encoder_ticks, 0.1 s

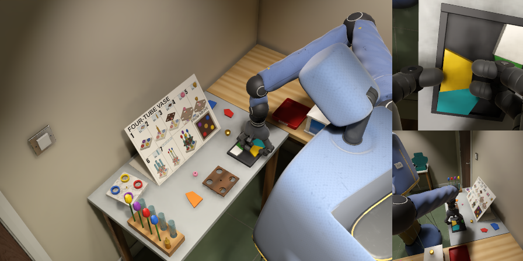R joints 83 41 -112 118 -69 -17 141, 585 -192 24, 0 0 -100, 92 40 0, 33, tips 0 -29 159, 15 26 160, -15 26 160. Torso joints 781. Base. Camera -281 578 1460, 58 -32 -75, -53 -84 -5
2996,2520,774,3393,1268,1855,3655,33,0,-29,159,15,26,160,-15,26,160,781,0,0,2048

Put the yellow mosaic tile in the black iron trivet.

2992,2521,772,3392,1272,1851,3650,19,0,-21,155,15,20,158,-15,19,157,781,0,0,2048
